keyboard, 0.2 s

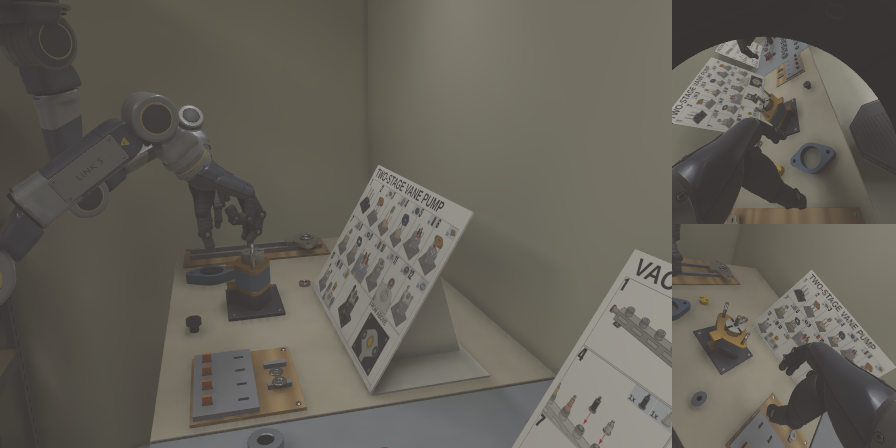R -182 263 861, 0 100 1, 81 0 59, 53, tips 15 13 124, 23 81 125, 6 81 125, -10 40 66, -22 39 60. L -305 320 1206, 1 100 0, -53 0 85, 86, tips 15 4 125, 23 -97 127, 6 -98 125, -10 -40 66, -21 -39 59. Base. Camera 1308, -1 27 96, 100 2 0

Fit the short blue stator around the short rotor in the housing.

R> a1 r1 s32 e4 x1 L> d2 f8 s8 e9 z2 thumb 0 1 -1 index 1 0 -1 ring 0 0 1
